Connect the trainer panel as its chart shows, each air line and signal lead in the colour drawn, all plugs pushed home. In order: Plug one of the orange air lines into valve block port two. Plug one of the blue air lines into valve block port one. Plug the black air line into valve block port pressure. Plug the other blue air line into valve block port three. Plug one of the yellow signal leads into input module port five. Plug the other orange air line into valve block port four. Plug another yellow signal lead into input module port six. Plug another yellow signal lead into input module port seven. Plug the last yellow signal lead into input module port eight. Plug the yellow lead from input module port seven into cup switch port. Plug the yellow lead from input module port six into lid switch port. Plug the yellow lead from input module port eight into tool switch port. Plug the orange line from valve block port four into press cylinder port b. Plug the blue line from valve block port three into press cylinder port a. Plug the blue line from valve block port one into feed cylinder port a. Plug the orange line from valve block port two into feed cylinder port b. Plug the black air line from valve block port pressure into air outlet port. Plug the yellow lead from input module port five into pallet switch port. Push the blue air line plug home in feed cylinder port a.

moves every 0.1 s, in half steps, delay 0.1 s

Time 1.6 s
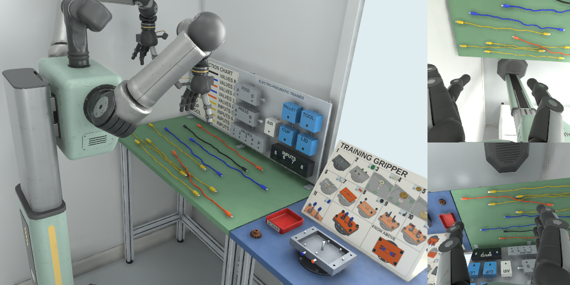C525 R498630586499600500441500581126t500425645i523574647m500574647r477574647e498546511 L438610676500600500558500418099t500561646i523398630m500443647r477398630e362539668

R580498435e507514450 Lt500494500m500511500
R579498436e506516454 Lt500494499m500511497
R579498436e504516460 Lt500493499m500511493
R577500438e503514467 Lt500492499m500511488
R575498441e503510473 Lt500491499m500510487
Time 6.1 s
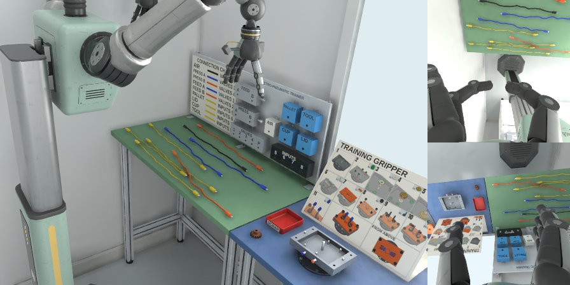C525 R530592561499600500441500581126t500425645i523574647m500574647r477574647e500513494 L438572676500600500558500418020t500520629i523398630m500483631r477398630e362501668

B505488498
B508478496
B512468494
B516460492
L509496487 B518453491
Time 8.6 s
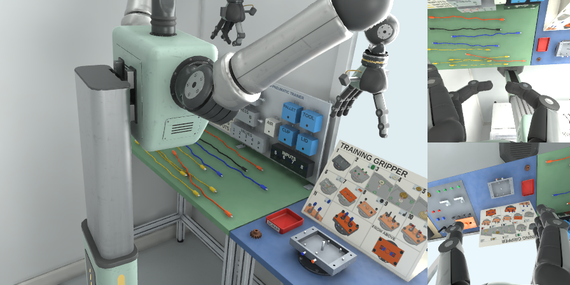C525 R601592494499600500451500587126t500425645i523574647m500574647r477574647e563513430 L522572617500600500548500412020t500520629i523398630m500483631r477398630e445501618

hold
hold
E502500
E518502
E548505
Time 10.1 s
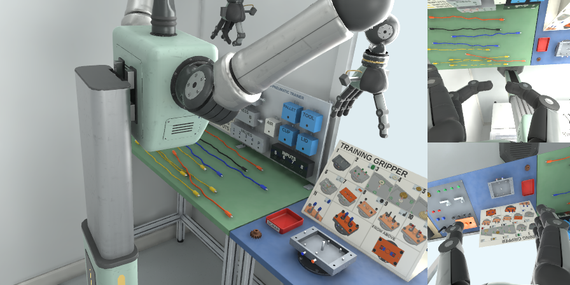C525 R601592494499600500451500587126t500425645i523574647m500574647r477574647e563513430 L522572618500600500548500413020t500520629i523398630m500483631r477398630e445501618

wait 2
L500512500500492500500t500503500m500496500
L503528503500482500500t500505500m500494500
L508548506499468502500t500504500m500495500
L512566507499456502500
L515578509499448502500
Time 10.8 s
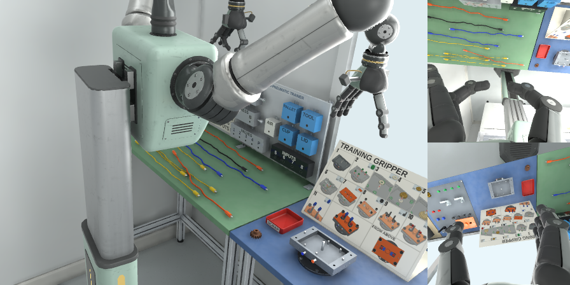C525 R601592494499600500451500587126t500425645i523574647m500574647r477574647e563513430 L524583619499600499567500426029t500524629i523398630m500477631r477398630e449506623

L515580509499446502500
L515580509499446502500
L513580509499446502500e532536527
L513580509499446502500e531536525
L515580509498446501500e532542527
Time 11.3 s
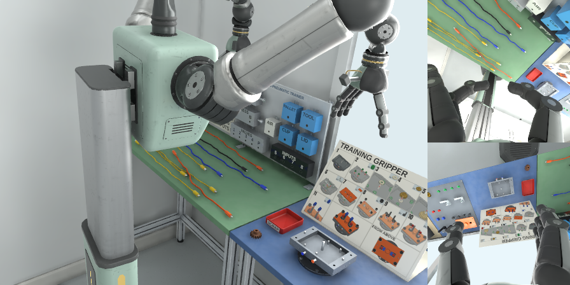C525 R601592494499600500451500587126t500425645i523574647m500574647r477574647e563513430 L529605622497600496595502469029t500524629i523398630m500477631r477398630e457516632

L515580509498446501500e529550530
L513580509498446501500e526564536
L515580509496446499500e521566534
L515580509496446499500e518568530
L513580509498446499500e518570528
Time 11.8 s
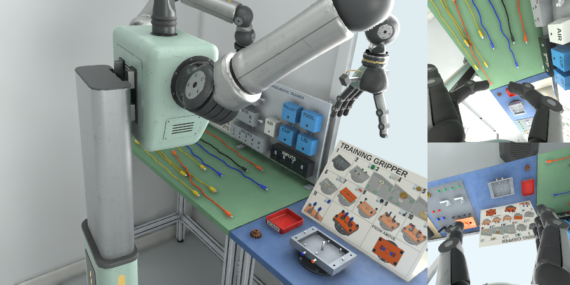C525 R601592494499600500451500587126t500425645i523574647m500574647r477574647e563514430 L534628624499600491598503521029t500524629i523398630m500477631r477398630e464533641

L513580509498446499500e516566523
L515580509498448499500e516570521
L514580507498448499500e515568517
L513580509498446499500
L515580509497446497500
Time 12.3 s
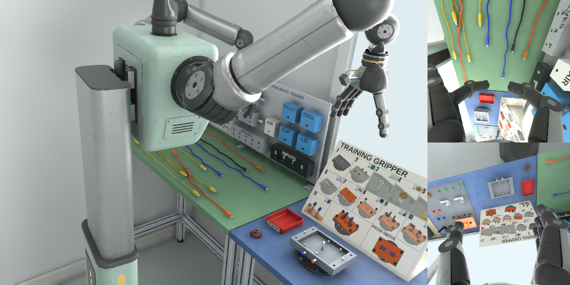C525 R601592494499600500451500587126t500425645i523574647m500574647r477574647e563513430 L538654627505599489571505570030t500524629i523398630m500477631r477398630e467551646

L514580507497446497500
L512580507497446497500
L514580507499446496500
L515578509499446496500e516546500
L515578509497448497500
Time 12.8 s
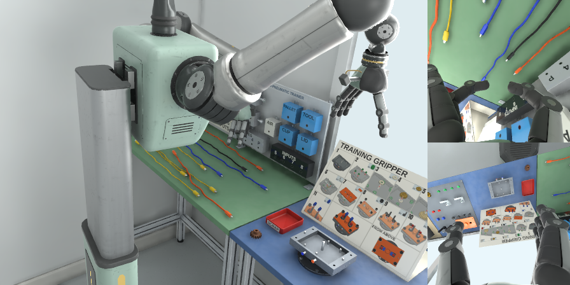C525 R601592494499600500451500587126t500425645i523574647m500574647r477574647e563513430 L543674630512599490531505595030t500524629i523398630m500477631r477398630e470565647

L517578510499450496500
L525570516499458496500
L535560524499466496500
L545548529499478496500
L548540533499488498500
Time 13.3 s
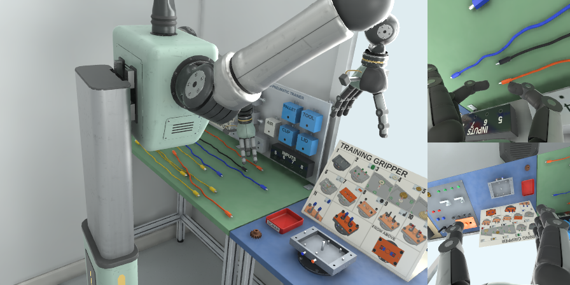C525 R601592494499600500451500587126t500425645i523574647m500574647r477574647e563513430 L553694637517598494495507600030t500524629i523398630m500477631r477398630e478578644

L538526527501494498500
L525516516502496499500
L508506508
hold
hold
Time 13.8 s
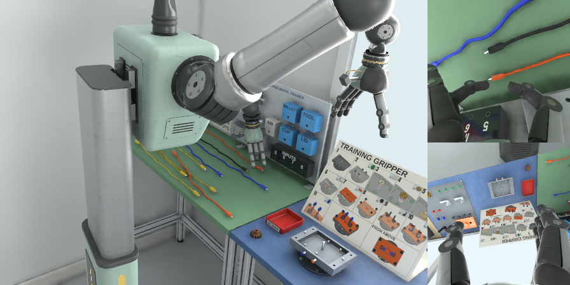C525 R601592494499600500451500587126t500425645i523574647m500574647r477574647e563513430 L558698640517598495492507599030t500524629i523398630m500477631r477398630e484582641

hold
L504508501t500501500m500499500
L511518501t500505500m500496500
L515526502t500507500m500493500
L518530504
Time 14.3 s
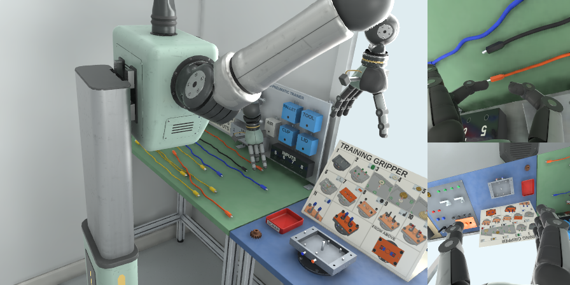C525 R601592494499600500451500587126t500425645i523574647m500574647r477574647e563513430 L560701641517598495492507599036t500527629i523398630m500474631r477398630e487584639

L516530504499502498500e529520478
L511528503
L506526500
L502524499
L500518500502500499500
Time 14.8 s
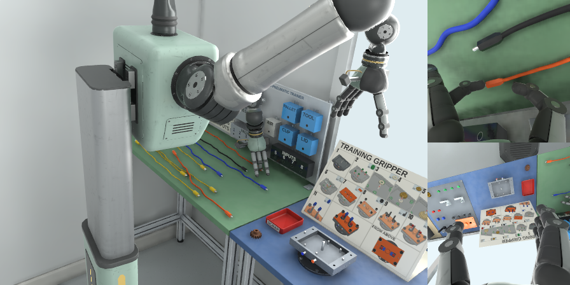C525 R601592494499600500451500587126t500425645i523574647m500574647r477574647e563513430 L563709641518598494493507599043t500531629i523398630m500470631r477398630e492590634

L498514499
Lt500501501
L497506497
hold
Lt500502503
L495504497
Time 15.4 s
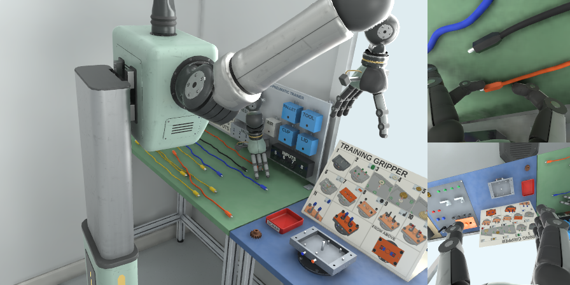C525 R601592494499600500451500587126t500425645i523574647m500574647r477574647e563513430 L563711642518598496493506600043t500531627i523398630m500470631r477398630e493591634

L492502494
L489500490t500502503
L479502485
L473502482
L468504480
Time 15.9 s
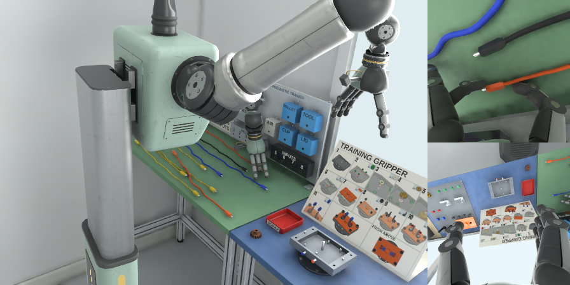C525 R601592494499600500451500587126t500425645i523574647m500574647r477574647e563513430 L561710639518598495493506600044t500532629i523398630m500470631r477398630e490590636

L470504479
L470502479
L474498480
L480484489498502501500
L488472495498508501500t500500501
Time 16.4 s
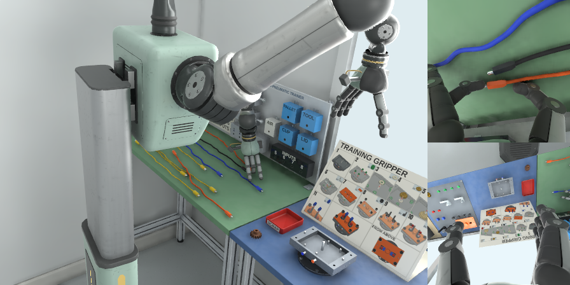C525 R601592494499600500451500587126t500425645i523574647m500574647r477574647e563513430 L555709635518598495494506600045t500533630i523398630m500470631r477398630e485588639

L494472500499524502500t500499500
L496480501501540504500t500499499
L497486503501548504500
L497488503502552506500t500499499
L497488503502554506500e527500486
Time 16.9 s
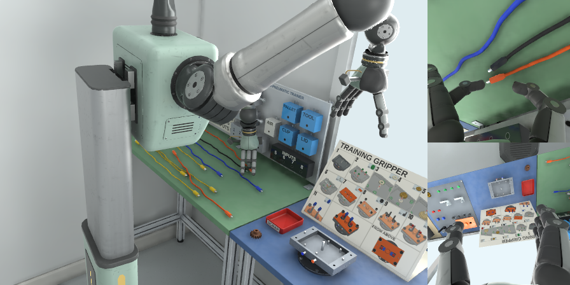C525 R601592494499600500451500587126t500425645i523574647m500574647r477574647e563513430 L553704636511599490530506595044t500532630i523398630m500470631r477398630e488583639

L499488502501552504500e522508488
L495490503501550504500
L495488503503552503500e525494485
L495488503503554503500e525498485
L496490501503552503500e525502485
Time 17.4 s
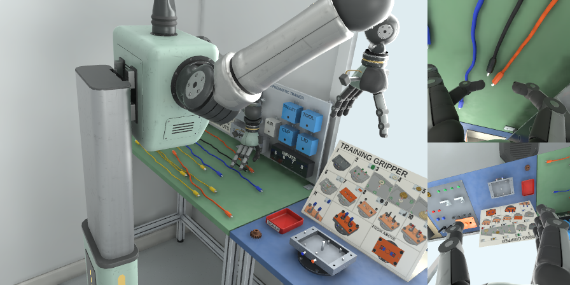C525 R601592494499600500451500587126t500425645i523574647m500574647r477574647e563513430 L553701637501599489576507565044t500532629i523398630m500470631r477398630e492582636

L498490501503544503500e523506486
L496492501503536503500
L496496501502520501500
hold
hold
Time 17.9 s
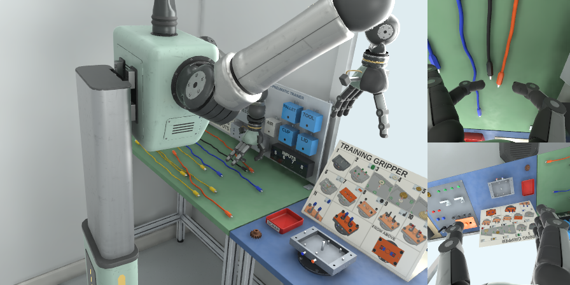C525 R601592494499600500451500587126t500425645i523574647m500574647r477574647e563513430 L553700637497600491588507547044t500532629i523398630m500470631r477398630e495582634

L498498499500500500500
L496500501t500497500m500502500
L493508512500504500500t500493500m500505500
L490518523500508500500t500490500m500509500
L488526532500512500500t500488500m500511500e503534489
L488532534499512498500t500500499m500502499
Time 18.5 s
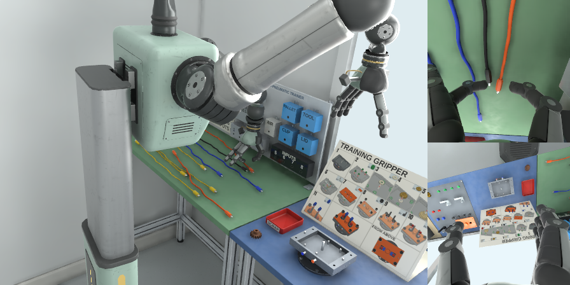C525 R601592494499600500451500587126t500425645i523574647m500574647r477574647e563513430 L551704642496600491591507542028t500523630i523398630m500478631r477398630e496585633

L490530523500508500500t500496496i500502501m500510495r500502501
L496524509t500503499i500500499m500502500r500500499
L498520501t500499500m500504501
L498514499t500498501
L497508497t500496501
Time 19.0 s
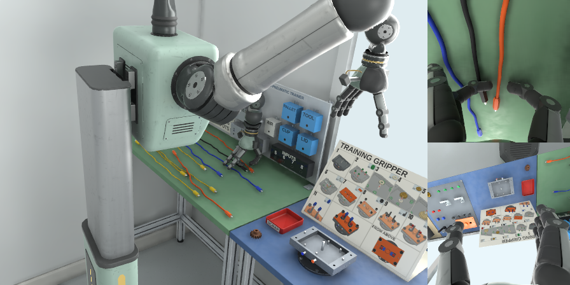C525 R601592494499600500451500587126t500425645i523574647m500574647r477574647e563513430 L550711645496599491592507539021t500522628i523402633m500483630r477402633e497591630

Lt500499500i500496496m500503499r500496496
L493504498500500500500t500494497i500498498m500512494r500498498
Lt500489495i500501501m500519489r500501501
Li500504503m500516491r500504503
L498498499t500502503i500496497m500490506r500496497
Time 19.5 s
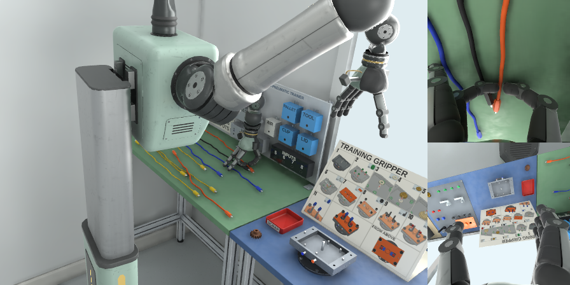C525 R601592494499600500451500587126t500425645i523574647m500574647r477574647e563514430 L550712645496600491592507539000t500513625i523403635m500498622r477404635e497591631

Lt500505505m500482510
L498500499t500506504i500493494m500480510r500493494
L495506497i500496496m500482508
L493512498m500484507
Lm500484507
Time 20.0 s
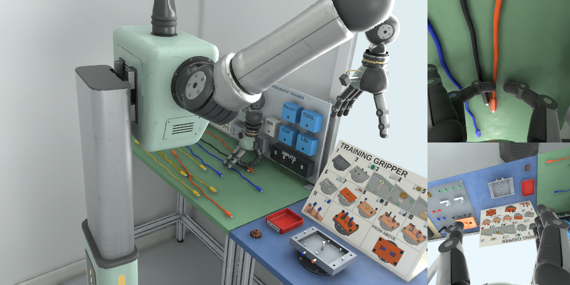C525 R601592493499600500451500587126t500425645i523574647m500574647r477574647e563513430 L551711646497600491592506539012t500517628i523398629m500487627r477398629e498591630

Lt500503502m500484509
Lm500484509
L488512495m500483509
Lt500499502m500492507
Lt500495501m500499505
Lm500501504
Lm500501504
Lt500497501m500501504
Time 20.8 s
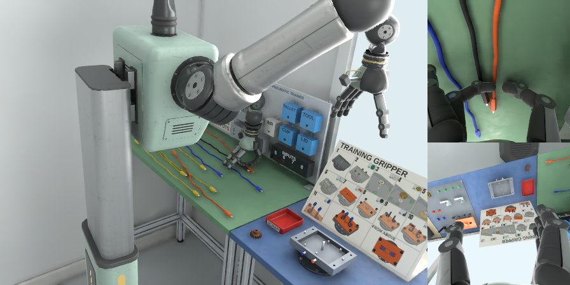C525 R601592493499600500451500587126t500425645i523574647m500574647r477574647e563513430 L551711645497600491592507539005t500513628i523397629m500490627r477397629e498591630

Lt500497501m500501504
Lt500497501m500496504
Lt500497501
Lt500497501
Lt500497501m500496504
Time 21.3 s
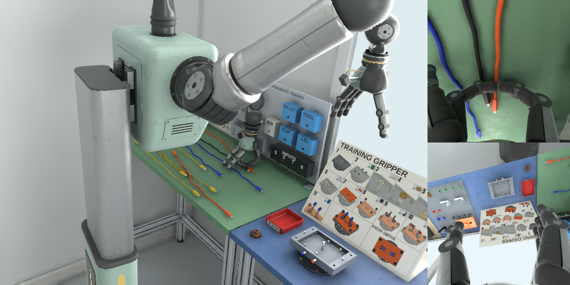C525 R601592493499600500451500587126t500425645i523574647m500574647r477574647e563513430 L551711645497600491592507539001t500509628i523397629m500490627r477397629e498591630

Lt500497501m500496504
Lt500497501
Lt500497501m500496504
Lt500497501m500496504
Lt500497501
Lt500500499i500501501m500499503r500501500
Lt500496496i500503503m500507499r500503503
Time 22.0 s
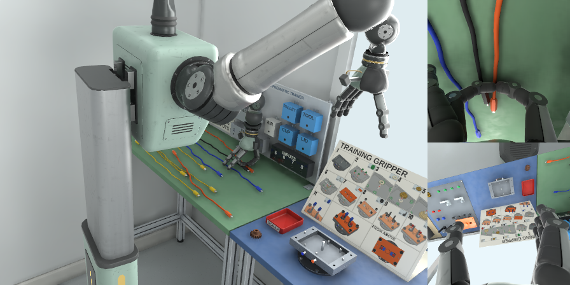C525 R601592494499600500451500587126t500425645i523574647m500574647r477574647e563513430 L551711645497600491592507539000t500503628i523397629m500489626r477398630e498591630

Lt500490492i500505504m500515493r500506505
Lt500487490i500506505m500519490r500506505
Li500506505r500508506
Li500506505r500506504
Li500507505r500503502
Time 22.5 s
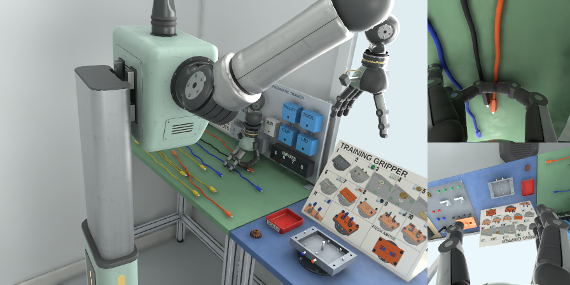C525 R601592494499600500451500587126t500425645i523574647m500574647r477574647e563513430 L551711645496600491592507539000t500503627i523404635m500491625r477409639e498592630

Lm500518490
L495506497t500487490i500507505
L497500495
L501486487i500507504m500518490r500501500
L506476476t500486489i500507504m500519489
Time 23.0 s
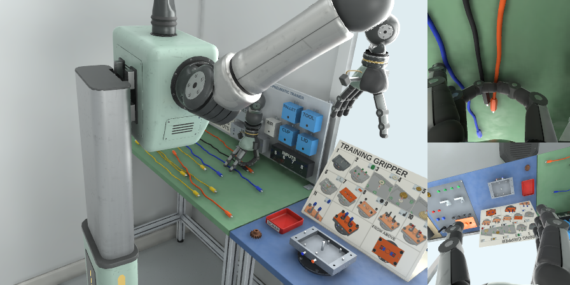C525 R601592494499600500451500587126t500425645i523574647m500574647r477574647e563514430 L551710644496599491592508538000t500503628i523410639m500491627r477413641e498590630

L510484466t500485489i500507504
L514498459i500507504
L510512468t500485488i500507504m500520487
L504518482
L498514494
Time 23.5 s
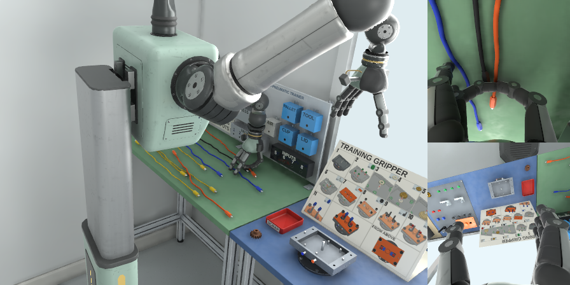C525 R601591493499600500451500587126t500425645i523574647m500574647r477574647e563513430 L554709637496600491592507539000t500503629i523417643m500491627r477416643e499590629

Lt500485488
hold
hold
hold
Lt500487489i500502501m500519488r500495497
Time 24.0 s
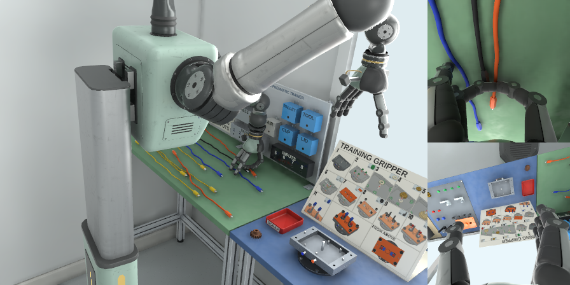C525 R601592494499600500451500587126t500425645i523574647m500574647r477574647e563513430 L554710637495599491592508538000t500503629i523417643m500491627r477416643e500590629

L497510497t500497495i500496497m500510495r500489492
L497508497t500510499i500491495m500497501r500484488
L497506497t500516502i500483488m500491503r500487491
L495496497t500515503i500485489m500488505
L495484495t500510501i500490492m500487506
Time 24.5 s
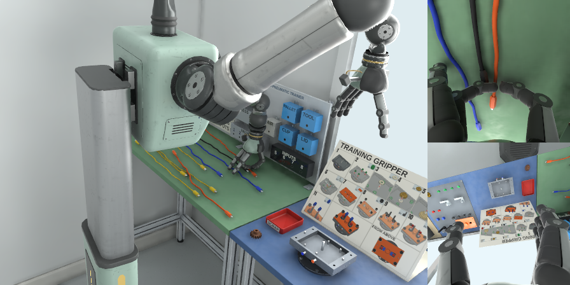C525 R601592494499600500451500587126t500425645i523574647m500574647r477574647e563513430 L554710636496599491592508538010t500515630i523403633m500487628r477403634e499590629

L497468488m500490504r500494495
L502456477t500502499i500498498m500498501
L506460469m500502499
L508470469
L505484480
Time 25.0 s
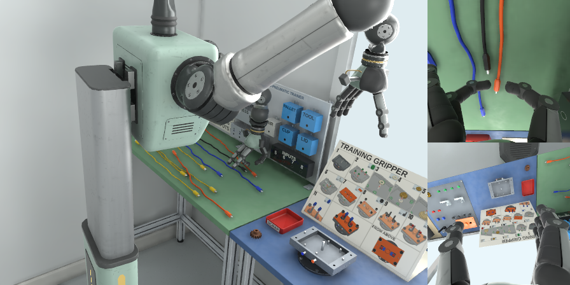C525 R601591494499600500451500587126t500425645i523574647m500574647r477574647e563513430 L555701630496600491592507539021t500520629i523398629m500481631r477397629e498584632

hold
hold
hold
L496512499500502500500
L493526498500504500500
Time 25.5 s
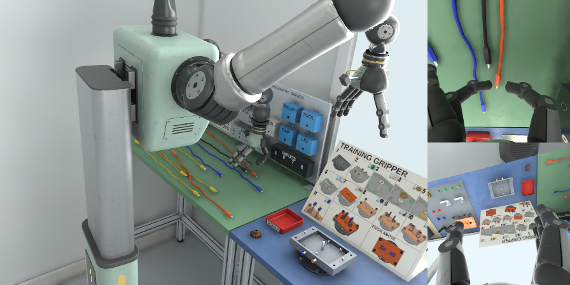C525 R601592494499600500451500587126t500425645i523574647m500574647r477574647e563513430 L556701630496600491592507538021t500520629i523398629m500481631r477397629e498584632

L495534495500506500500
L497536497
L496530499
L496522499
L498516499
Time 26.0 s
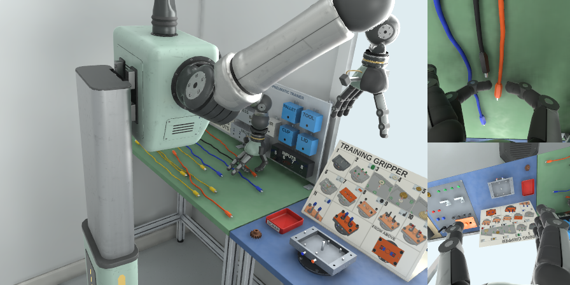C525 R601592494499600500451500587126t500425645i523574647m500574647r477574647e563513430 L555710629496599491593507536021t500520629i523398629m500481631r477397629e500590629

L498512499
L496506499500502500500
hold
L494506500500500500500t500501502
hold
